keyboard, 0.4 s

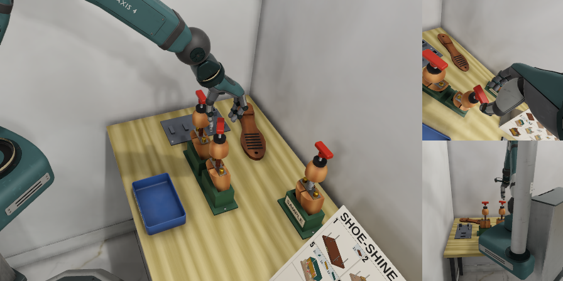R 50 592 707, -12 99 -6, 93 13 35, 44, tips 15 17 124, 21 76 126, 4 77 126. Base. Camera 1687, 3 69 72, 100 -4 0

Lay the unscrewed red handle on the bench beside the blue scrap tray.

> a1 f24 w3 i17 e21 l4
